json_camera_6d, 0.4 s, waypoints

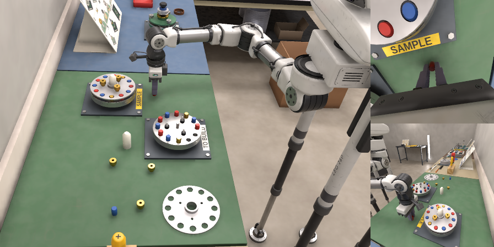R -120 -132 1430, -8 75 65, -6 -66 75, 14. Base. Camera 1729, 8 -75 -65
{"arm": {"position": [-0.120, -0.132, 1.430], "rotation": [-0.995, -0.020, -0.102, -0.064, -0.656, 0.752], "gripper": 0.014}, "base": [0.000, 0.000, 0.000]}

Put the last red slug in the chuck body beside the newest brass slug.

{"arm": {"position": [-0.111, -0.155, 1.392], "rotation": [-0.995, -0.026, -0.095, -0.055, -0.655, 0.754], "gripper": 0.000}, "base": [0.000, 0.000, 0.000]}
